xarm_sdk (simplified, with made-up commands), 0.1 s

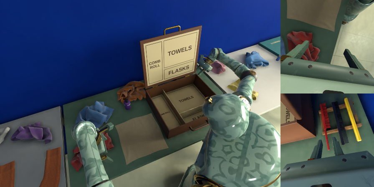R 435 -594 43, 38 53 -76, 82 -58 0, 30. L 579 275 177, -16 -16 -97, -82 57 4, 110. Base. Camera 252 423 924, 39 -53 -75, -84 -55 -5
right.set_servo_cartesian([435.1, -593.8, 42.9, 179.7, -40.4, 54.9])
right.set_gripper_position(235)
left.set_servo_cartesian([579.4, 275.4, 176.5, 177.6, -13.1, -124.2])
left.set_gripper_position(850)
base.move(0.0, 0.0, 0.0)

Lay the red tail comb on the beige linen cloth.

right.set_servo_cartesian([440.2, -587.1, 30.3, 179.7, -40.5, 55.0])
left.set_servo_cartesian([579.4, 275.5, 176.5, 177.6, -13.1, -124.2])
base.move(0.0, -0.1, 0.0)
